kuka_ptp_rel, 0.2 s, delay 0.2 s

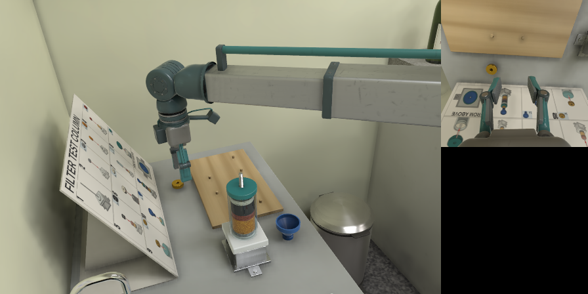R joints -51 89 208 208 0 -89 -45, 602 678 96, -1 0 -100, -99 -10 1, 52. Torso joints 654. Camera -158 760 600, 84 -20 -51, -28 -96 -8

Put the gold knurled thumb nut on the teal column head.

PTP_REL {A1 0.48, A2 -0.41, A3 4.9, A4 5.0, A5 0.01, A6 0.56, A7 -0.74}
